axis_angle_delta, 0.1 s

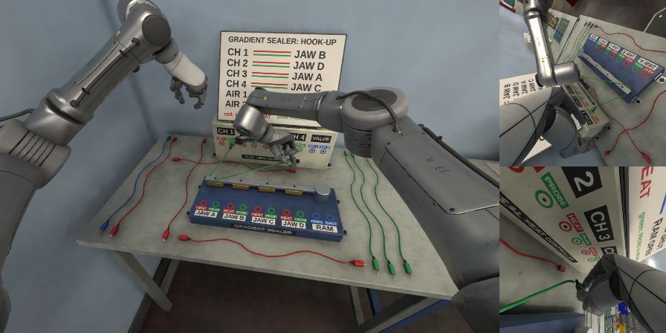R 702 -145 97, -40 -47 -79, 80 -60 -5, 0, tips 20 54 129, 16 72 137, 7 49 67, -11 47 60. L 737 183 312, 46 28 -85, 5 94 34, 15, tips 15 -29 134, 16 -72 135, 7 -47 80, -11 -43 72. Base. Head 0 41. Camera 142 1 583, 75 0 -66, 0 -100 0

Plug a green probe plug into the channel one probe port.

right position: 0.3 -1.5 -3.1; rotation: -0.89 -0.31 -0.34 3.1; thumb: 0.8 3.2 -2.3; index: 1.2 -5.2 -2.7; middle: 0.0 0.0 -0.1; ring: 0.0 0.1 0.0
left position: -0.1 -0.5 -0.1; gripper: 1.4; thumb: 0.0 0.0 0.0; index: 0.0 0.0 0.0; middle: 0.0 0.0 0.0; ring: 0.0 0.0 0.0
base: 0.0 0.0 0.0
